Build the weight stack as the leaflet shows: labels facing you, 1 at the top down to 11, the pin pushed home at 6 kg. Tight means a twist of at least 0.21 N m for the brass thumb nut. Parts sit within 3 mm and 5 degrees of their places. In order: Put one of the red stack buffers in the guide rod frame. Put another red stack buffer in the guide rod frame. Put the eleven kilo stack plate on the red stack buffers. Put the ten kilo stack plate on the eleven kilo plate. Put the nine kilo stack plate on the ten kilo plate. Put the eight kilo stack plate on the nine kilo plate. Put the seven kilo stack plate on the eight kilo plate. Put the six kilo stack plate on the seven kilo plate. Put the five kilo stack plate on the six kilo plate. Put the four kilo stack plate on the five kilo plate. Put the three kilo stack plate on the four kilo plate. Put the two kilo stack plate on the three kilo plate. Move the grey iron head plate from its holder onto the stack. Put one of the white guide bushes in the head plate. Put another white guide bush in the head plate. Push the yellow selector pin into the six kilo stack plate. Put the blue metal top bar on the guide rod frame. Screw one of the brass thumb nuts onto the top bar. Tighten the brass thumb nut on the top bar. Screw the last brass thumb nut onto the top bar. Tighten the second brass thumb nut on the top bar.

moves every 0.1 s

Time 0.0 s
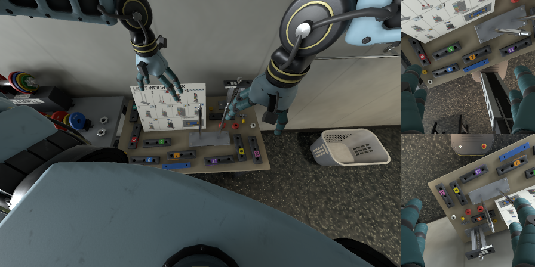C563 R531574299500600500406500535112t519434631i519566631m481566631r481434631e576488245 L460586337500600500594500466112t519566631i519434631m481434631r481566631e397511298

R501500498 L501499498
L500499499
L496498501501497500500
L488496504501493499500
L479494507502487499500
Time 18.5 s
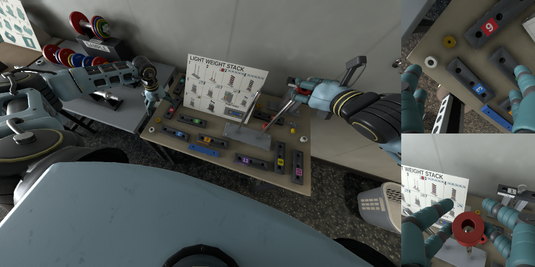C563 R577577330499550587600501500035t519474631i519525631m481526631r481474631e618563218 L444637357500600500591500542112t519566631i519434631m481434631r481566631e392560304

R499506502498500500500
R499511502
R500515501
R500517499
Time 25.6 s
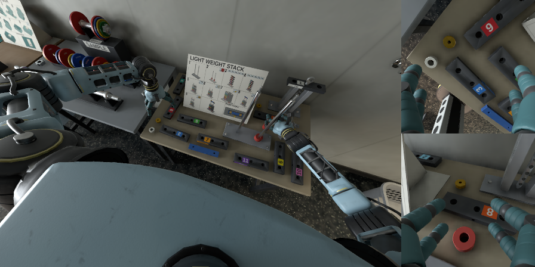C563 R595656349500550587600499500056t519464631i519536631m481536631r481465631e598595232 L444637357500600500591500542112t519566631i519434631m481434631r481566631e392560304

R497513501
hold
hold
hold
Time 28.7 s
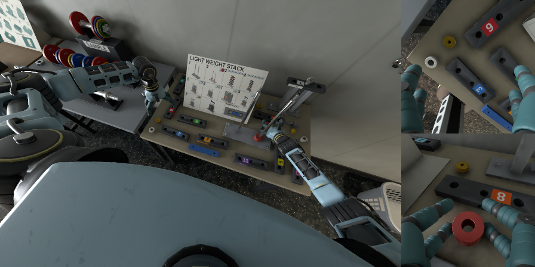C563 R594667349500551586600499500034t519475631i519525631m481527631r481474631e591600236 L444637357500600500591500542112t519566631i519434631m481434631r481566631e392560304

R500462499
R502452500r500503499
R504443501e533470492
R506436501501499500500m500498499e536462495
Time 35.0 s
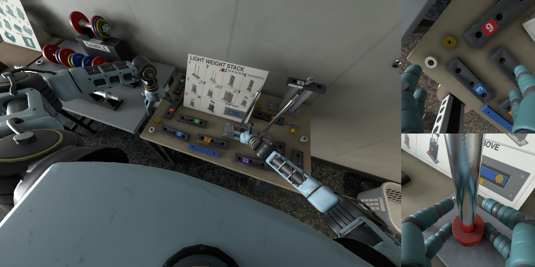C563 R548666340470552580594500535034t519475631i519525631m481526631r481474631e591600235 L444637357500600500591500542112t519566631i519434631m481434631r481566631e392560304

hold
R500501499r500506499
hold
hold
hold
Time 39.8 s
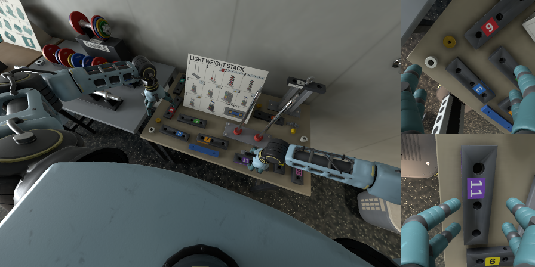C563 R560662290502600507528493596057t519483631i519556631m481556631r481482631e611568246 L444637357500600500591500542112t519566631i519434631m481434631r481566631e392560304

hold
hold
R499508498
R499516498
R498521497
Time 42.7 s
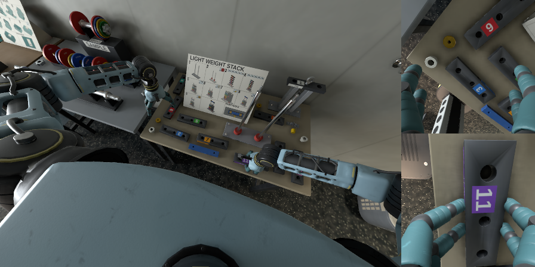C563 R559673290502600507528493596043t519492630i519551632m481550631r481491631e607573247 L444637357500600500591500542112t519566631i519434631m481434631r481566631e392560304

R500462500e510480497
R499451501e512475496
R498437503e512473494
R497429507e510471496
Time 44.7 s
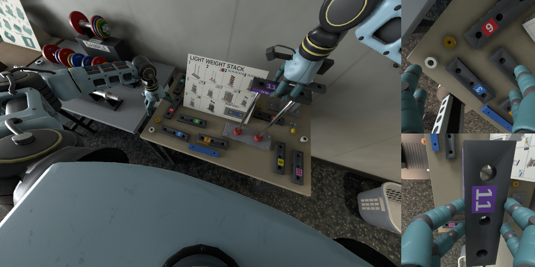C564 R556577325502600506533493594043t519492630i519551632m481550631r481491631e603533261 L444637356500600500591500542112t519566631i519434631m481434631r481566631e392560304

R511505513e497503504 L500499498
R507512504e500507502
R503509500e501504500
R501504498e500502501
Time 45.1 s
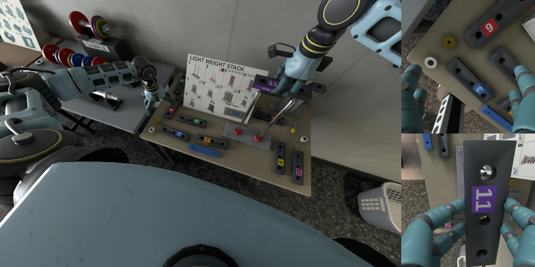C564 R559580328503600507534493594043t519491630i519551632m481550631r481491631e602535262 L444637356500600500591500542112t519566631i519434631m481434631r481566631e391560304

hold
hold
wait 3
R500496497
hold
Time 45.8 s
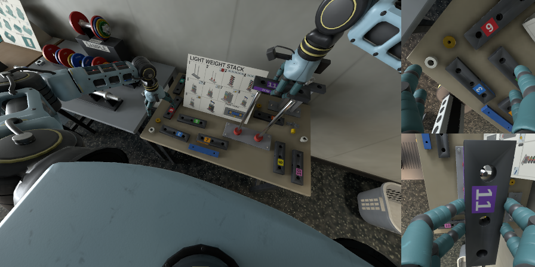C564 R559581328503600507534492594043t519491630i519551632m481550631r481491631e602535262 L444637356500600500591500542112t519566631i519434631m481434631r481566631e391560304

hold
R500496497t500525484m500446487r500540468
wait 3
R501499499501500499500
R503503500
R503508500
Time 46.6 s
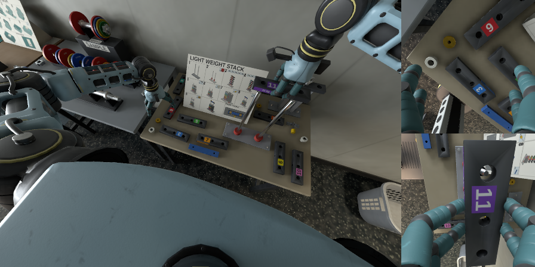C564 R559581328503600507534492594043t519491630i519551632m481550631r481491631e602535262 L444637356500600500591500542112t519566631i519434631m481434631r481566631e391560304

R502512500501500499500
R501513499
R500512498
R500509497
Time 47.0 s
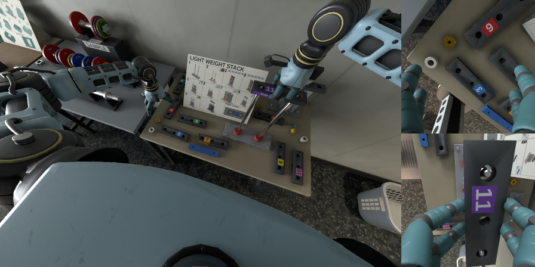C564 R560587329504600507534492594043t519491630i519551632m481550631r481491631e603538262 L444637356500600500591500542112t519566631i519434631m481434631r481566631e391560304

R500507497
hold
R500500498
hold
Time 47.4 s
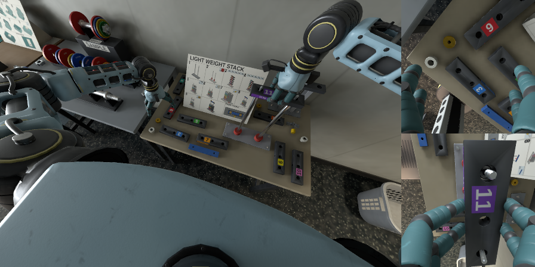C564 R560589329504600508534492594043t519491630i519550632m481550631r481491631e603539262 L444637356500600500591500542112t519566631i519434631m481434631r481566631e391560304

hold
hold
R500507498
R500519498e499506502
R500536498e499513503
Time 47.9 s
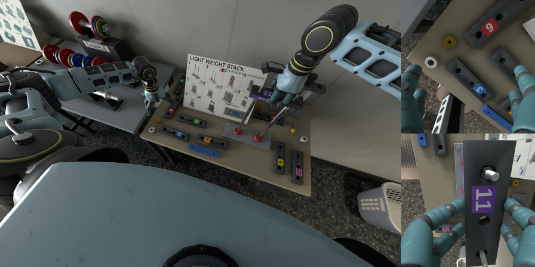C564 R560592329504600507534492594043t519491630i519551632m481550631r481491631e603540262 L444637356500600500591500542112t519566631i519434631m481434631r481566631e391560304

R500548498e499519503
R500557498e499522503
R500561498t500525485i500447488m500447487r500539469
R500562498
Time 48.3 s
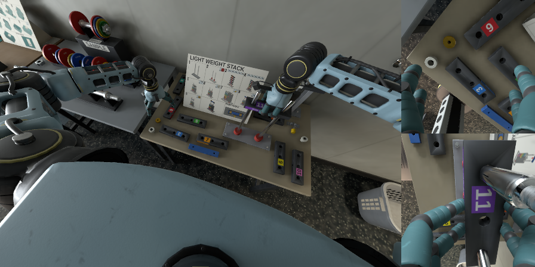C564 R560610329504600507533492594043t519491630i519550632m481550631r481491631e603547263 L444637356500600500591500542112t519566631i519434631m481434631r481566631e391560304

R500562498
R500562497
R500561498e489528507
R500562498e487528507
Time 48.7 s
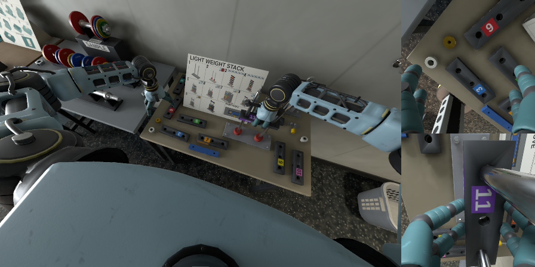C564 R560632329504600507534492594043t519491630i519550632m481550631r481491631e600556264 L444637356500600500591500542112t519566631i519434631m481434631r481566631e391560304

R500561498e486528506
R500560498e484529506
R500556497e483529506
R500545498e485524504
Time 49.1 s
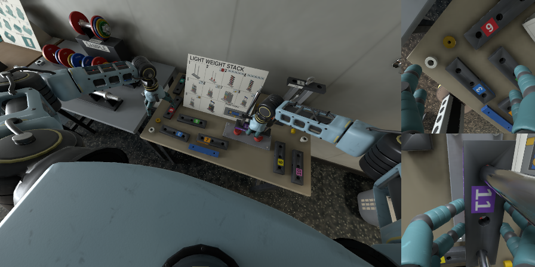C564 R560654329504600507534492594043t519491630i519550632m481550631r481491631e595566266 L444637356500600500591500542112t519566631i519434631m481434631r481566631e391560304

R500532499e487518504
R500520500e490513503
R500512500e492510503
R501506500e495506502
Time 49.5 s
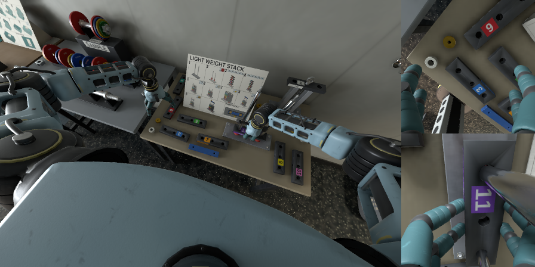C564 R560664329504600507533492594043t519491630i519550632m481550631r481491631e592572267 L444637356500600500591500542112t519566631i519434631m481434631r481566631e391560304

Re496502502
hold
hold
hold
Rt500494499i500507500m500505500r500507495
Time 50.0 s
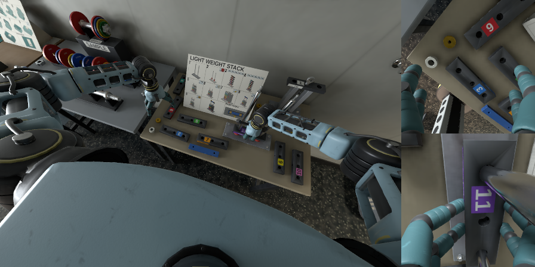C563 R560664329504600507533492594043t519491630i519550632m481550631r481491631e592572267 L444637357500600500591500542112t519566631i519434631m481434631r481566631e392560304

Rt500486500m500508500r500493499
Rt500485499r500493499
Rt500487500i500507499m500509499r500493498
R500502498499500500500t500501500i500503499m500504499r500492499
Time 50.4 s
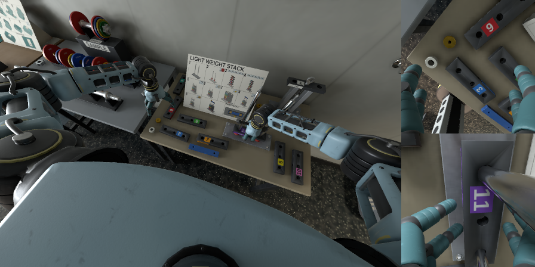C563 R560664330504600508534491594064t519477629i519557632m481557631r481484630e592572267 L444637357500600500591500542112t519566631i519434631m481434631r481566631e392560304

Rt500506501i500501500m500501500r500497501
R500502498t500507501i500499500m500498500r500500502
Rt500504501
Rr500502501
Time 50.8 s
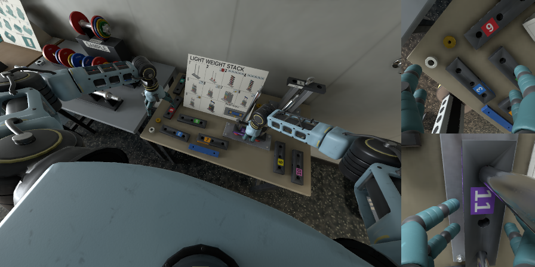C563 R560665329504600507534492594059t519482631i519558631m481558631r481482631e591572267 L444637356500600500591500542112t519566631i519434631m481434631r481566631e392560304

hold
Rr500501500
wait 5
R501499499
hold
hold
R500489498
R499479496501499500500
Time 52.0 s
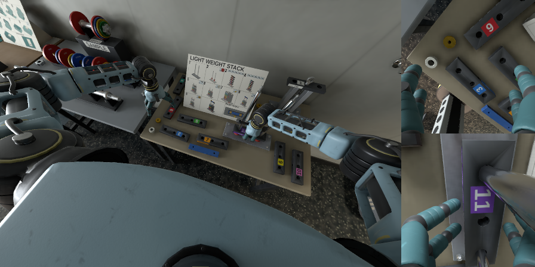C563 R560663329504600507533492594058t519483631i519557631m481557631r481483631e591572267 L444637356500600500591500542112t519566631i519434631m481434631r481566631e392560304

R499473494500496500500
R500472490500491500500e515482495
R503476482499485500500
R505479471499479500500
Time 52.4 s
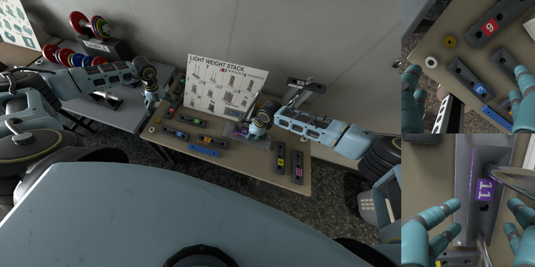C563 R560655326503600508523492597058t519483631i519557631m481557631r481483631e597567265 L444637356500600500591500542112t519566631i519434631m481434631r481566631e392560304

R510484459499476501500
R515487450499475501500
R522491444499475500500
R528495441498475500500
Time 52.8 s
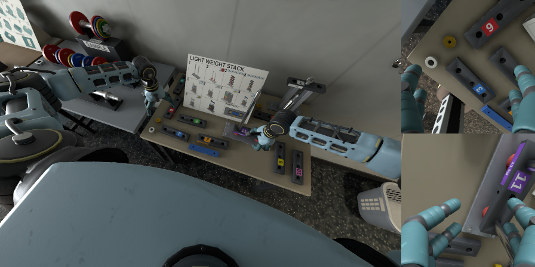C563 R565651310501600508495492600058t519483631i519557631m481557631r481483631e607562255 L444637356500600500591500542112t519566631i519434631m481434631r481566631e392560304

R536500441498475500500e529486451
R543503444498475500500
R550507449499475500500
R555509456499475500500
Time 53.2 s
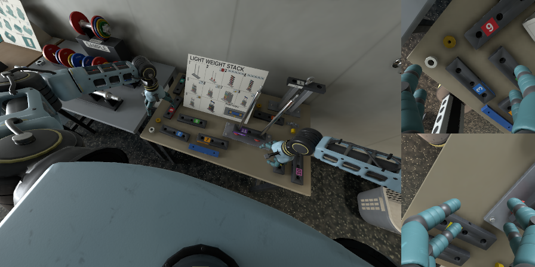C563 R579652293499600507467493594058t519483631i519557631m481557631r481483631e617558237 L444637357500600500591500542112t519566631i519434631m481434631r481566631e392560304

R560511464499475500500
R562513472499475500500
R563514481500475500500
R563514488500475500500
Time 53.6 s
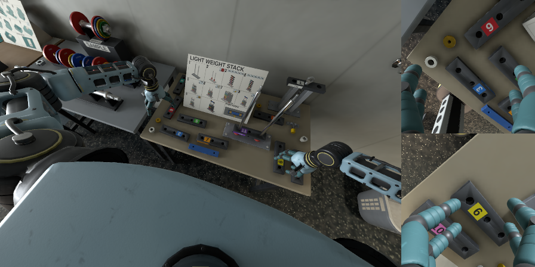C563 R599656284496600506442493581058t519483631i519557631m481557631r481483631e619556223 L444637357500600500591500542112t519566631i519434631m481434631r481566631e392560305

R560513495500475500500
R555512500500474500500e500499506
R548511503500474500500e499502513
R542509506501474500500
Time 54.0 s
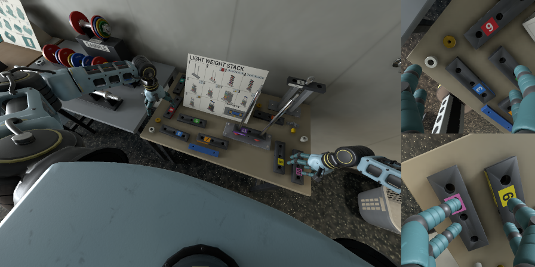C563 R617660284493600504421492561058t519483631i519557631m481557631r481483631e619555223 L444636357500600500591500542112t519566631i519434631m481434631r481566631e391560305

R534507507501475500500
R526506506501476499500
R516503504500479499500
R508501502500483499500
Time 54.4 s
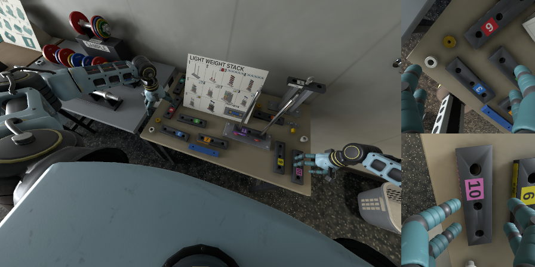C563 R626662286492600503408492538058t519483631i519557631m481557631r481483631e619557227 L444636357500600500591500542112t519566631i519434631m481434631r481566631e391560304

R503500501
hold
hold
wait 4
R499499499
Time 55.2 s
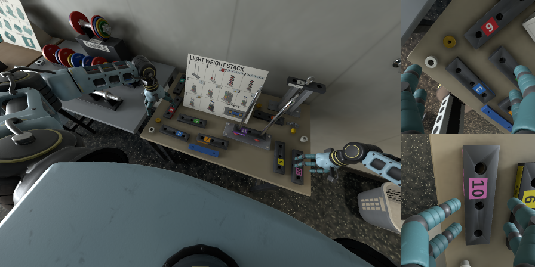C563 R626662286493600502406492532058t519483631i519557631m481557631r481483631e619558227 L444636357500600500591500542112t519566631i519434631m481434631r481566631e391560304

hold
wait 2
R499507499500499500500
R498515499
R498521498
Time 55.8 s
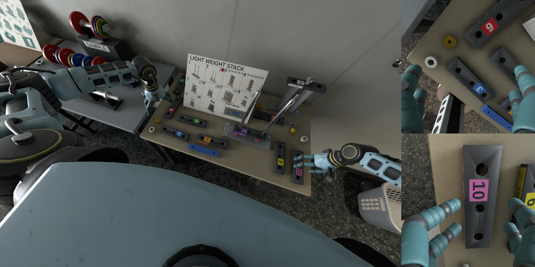C563 R626665286493600502405492532058t519483631i519557631m481557631r481483631e618559228 L444636357500600500591500542112t519566631i519434631m481434631r481566631e391560305

R498521499
R499520499
R499517499
R499511499500500499500
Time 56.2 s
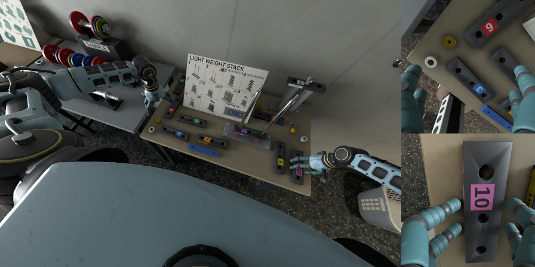C563 R626672286492600502405492531058t519483631i519557631m481557631r481483631e617563231 L444636357500600500591500542112t519566631i519434631m481434631r481566631e391560304

hold
R500501499
hold
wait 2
Rt500504500i500496500m500495500r500505500
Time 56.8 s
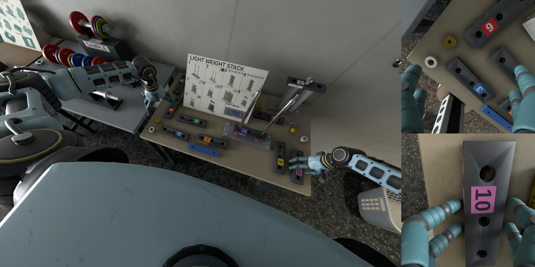C563 R626673286493600502405493531058t519483631i519557631m481557631r481483631e616563232 L444636357500600500591500542112t519566631i519434631m481434631r481566631e391560304

hold
Rt500505500i500496500m500495500r500505500
Rt500505500i500496500m500495500r500505500
Rt500505500i500496500m500495500r500505500
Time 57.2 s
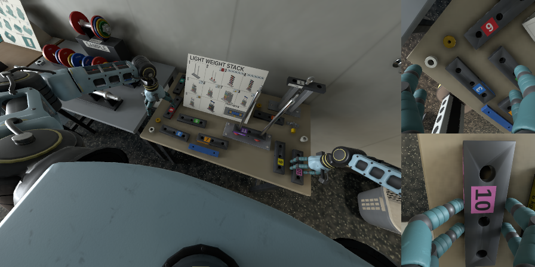C563 R626673286493600502405493531048t519489631i519552631m481552631r481488632e616563232 L444636357500600500591500542112t519566631i519434631m481434631r481566631e391560304

Rt500499500i500496500m500499500r500501500
Rt500510495i500481501m500480501r500517492
Rt500522488i500460497m500459496r500532479
R499494499t500530480i500445487m500444486r500542465
R500484499t500528481i500446487m500445486r500541466
R500471500500502500500
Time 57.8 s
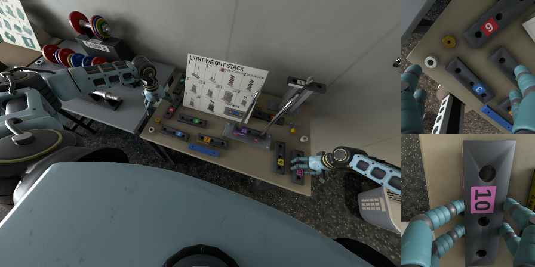C563 R625671286493600502405493532043t519490630i519550632m481549631r481490631e616563231 L443636356500600500591500542112t519566631i519434631m481434631r481566631e391560304

R499458502501506500500e507478485
R496448505501512500500
R493435509501517501500
R490428513500520501500
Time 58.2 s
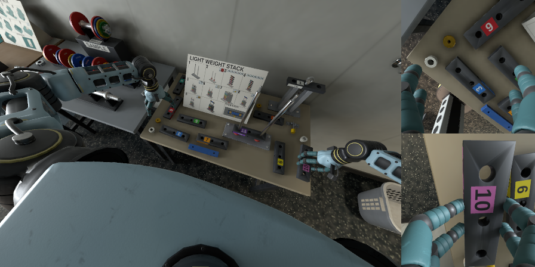C563 R625655288494600503410493544043t519490630i519550632m481549631r481490631e619556225 L443637356500600500591500542112t519566631i519434631m481434631r481566631e391560304

R488425517500522501500
R485426518500522501500
R483428520501522501500
R480429520501522501500e501483501 Le501501501
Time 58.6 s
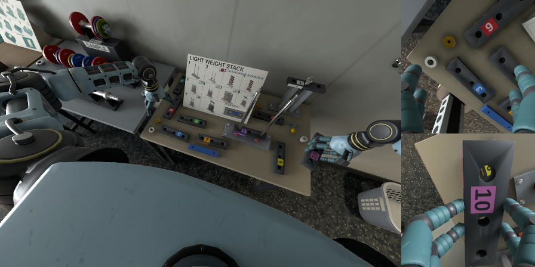C563 R620632294495600504424493565043t519490630i519549632m481549631r481490631e620550220 L444637356500600500591500542112t519566631i519434631m481434631r481566631e391560304

R478430521500522500500
R474431522500522500500
R472432523500522500500
R469433524501522501500t500527483
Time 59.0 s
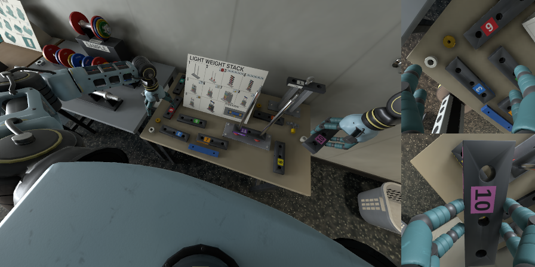C563 R613610301497600505443494582043t519490630i519550632m481549631r481490631e620544222 L444637356500600500591500542112t519566631i519434631m481434631r481566631e391560304

R466435524501522501500
R463437524501523501500e494478528
R460440525501524500500e492476531
R456443525501524500500e489475534
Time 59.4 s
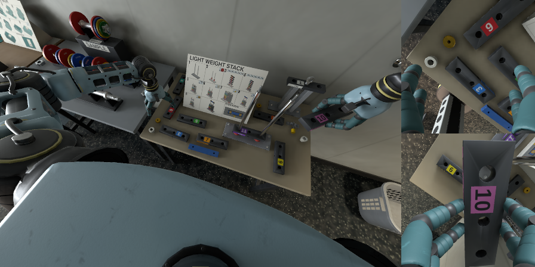C563 R601591310498600506466494594043t519490630i519549632m481549631r481490631e618538230 L444637356500600500591500542112t519566631i519434631m481434631r481566631e391560304

R453446525501524500500e486476537
R450451525501524501500e483476538
R448456524501525501500e480476539
R445463524501525500500e477477538
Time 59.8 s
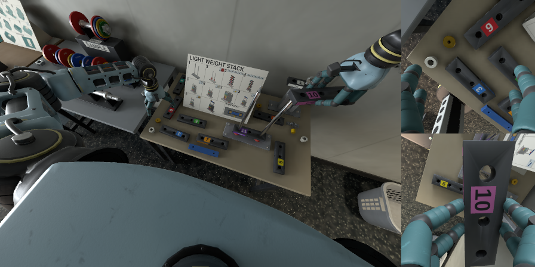C564 R585576318500600506494494600043t519490630i519549632m481549631r481490631e613530242 L444637356500600500591500542112t519566631i519434631m481434631r481566631e391560304

R443471523501525500500e473478539
R442480522502524500500e471482538
R444492520502523500500e471487536
R452504515502520500500e475494531
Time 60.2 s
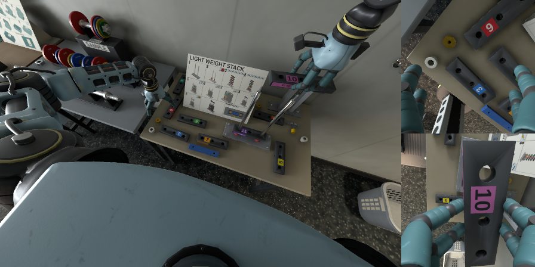C564 R567571326502600506521493598043t519490630i519549632m481549631r481490631e604523254 L444637356500600500591500542112t519566631i519434631m481434631r481566631e391560304

R464516510501516500500e482501523
R478522505501511500500e490506515
R489522501e496507508
R497516499e500506503
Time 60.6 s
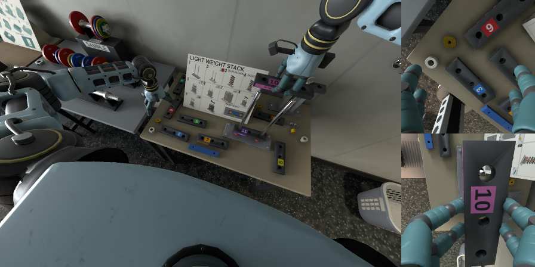C564 R559578329503600506533493594043t519490630i519549632m481549631r481490631e600524261 L444637356500600500591500542112t519566631i519434631m481434631r481566631e391560304

R500508498e501504501
Re501502500
hold
R500496498501500500500t500526484m500447486r500540467
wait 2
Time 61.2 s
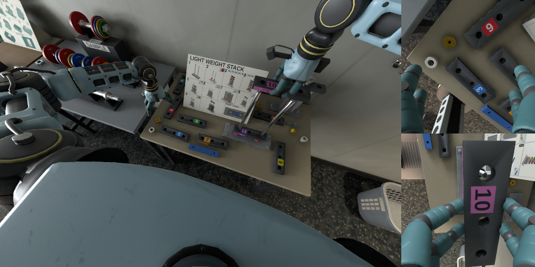C564 R559581329502600506533493594043t519490630i519549632m481549631r481490631e600526261 L444637356500600500591500542112t519566631i519434631m481434631r481566631e391560304

hold
hold
R501496497
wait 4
R501499499501500499500
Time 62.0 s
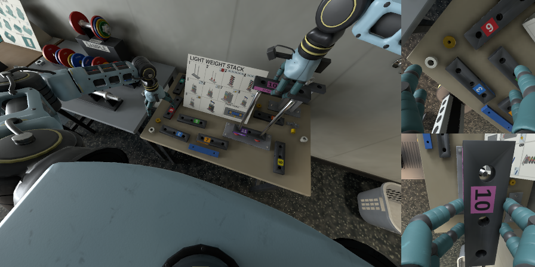C564 R559581329502600506533493594043t519490630i519549632m481549631r481490631e600526261 L444637356500600500591500542112t519566631i519434631m481434631r481566631e391560304

R503503500501500498500
R503508499
R502512499
R501513498
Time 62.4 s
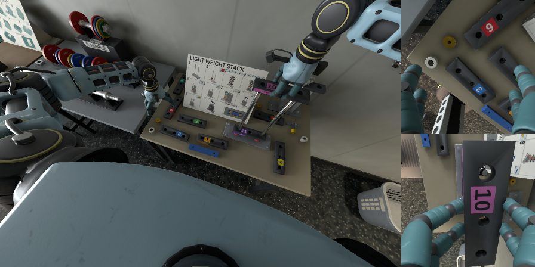C564 R560584329504600507533493594043t519490630i519549632m481549631r481490631e600527261 L444637356500600500591500542112t519566631i519434631m481434631r481566631e391560304

R500512498
R500510498
R500507498
R500504497
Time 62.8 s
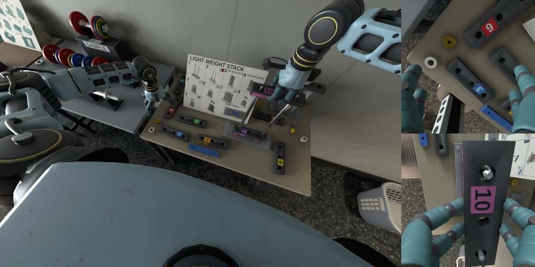C564 R560589329504600506533493594043t519490630i519549632m481549631r481490631e601529262 L444637356500600500591500542112t519566631i519434631m481434631r481566631e391560304

hold
Rt500526485i500448488m500447487r500540468
R500496498
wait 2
R500508498e499502502
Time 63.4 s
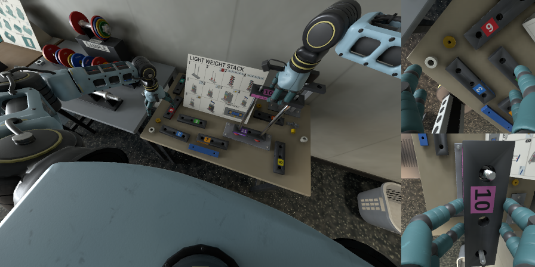C564 R560589329504600506533493594043t519490630i519549632m481549631r481490631e601529262 L444637356500600500591500542112t519566631i519434631m481434631r481566631e391560304

R500522498e499506503
R500541498e499515506
R500553498e499523508
R500562498e498527509
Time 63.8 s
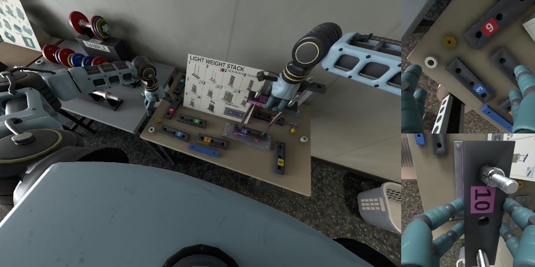C564 R560601329504600506533493594043t519490630i519549632m481549631r481490631e601533263 L444637356500600500591500542112t519566631i519434631m481434631r481566631e391560304

R500566498e496529510
R500567498e495530509
R500567497e493530510
R500567497e489533512
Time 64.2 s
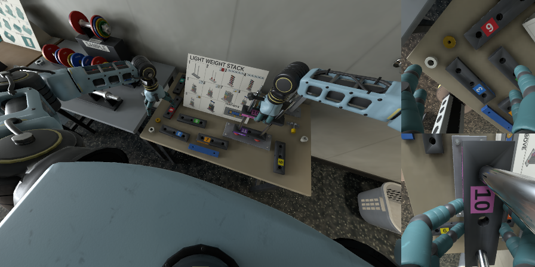C564 R560624329504600506533493594043t519490630i519549632m481549631r481490631e599543266 L444636356500600500591500542112t519566631i519434631m481434631r481566631e391559304

R500567498e489534509
R500566498e486536510
R500563498e484536509
R500552497e485530508
